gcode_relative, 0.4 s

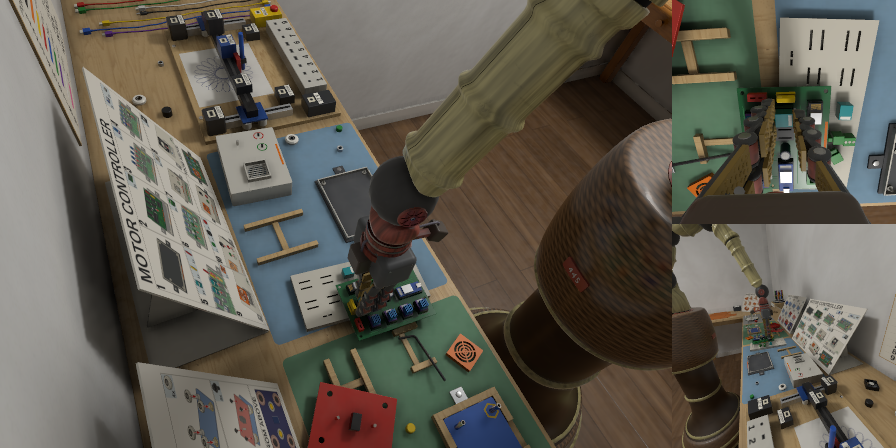R 575 -50 63, 1 0 -100, 11 -99 0, 18. Base. Camera 788 252 755, -24 -54 -81, -96 28 10

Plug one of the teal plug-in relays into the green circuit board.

G91 G1 X-7.5 Y-30.2 Z27.2 A0.2 B0.3 C-8.1 S12.4
